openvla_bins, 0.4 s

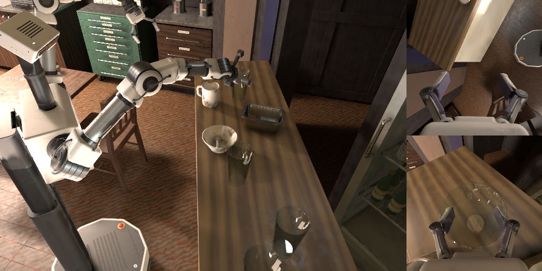R 169 -246 1325, 45 4 89, 82 37 -43, 82. L -258 -467 1404, 47 77 43, -82 56 -11, 96. Camera 779, 0 -75 -66

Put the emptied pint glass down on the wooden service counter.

125 127 121 128 128 128 254 128 128 128 128 128 128 255
